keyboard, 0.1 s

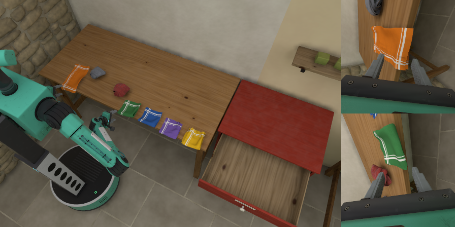R -456 1511 912, 36 62 70, -29 78 -55, 59. L -907 1520 1158, 38 57 73, -25 82 -51, 59. Base. Camera 2385, -3 85 52, 100 4 0

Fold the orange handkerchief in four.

B 0 4 0.1
